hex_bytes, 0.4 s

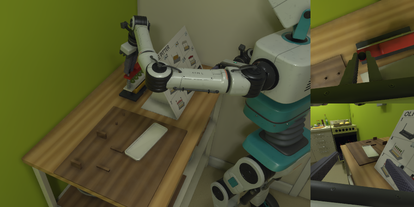R 285 728 1014, -71 16 -68, -65 21 73, 128. L -109 719 1100, -22 96 18, 62 -1 79, 20. Base. Camera 885, 1 64 77, 100 -2 0

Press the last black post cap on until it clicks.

8008008008008008000008108027BA800800800BD2800800800
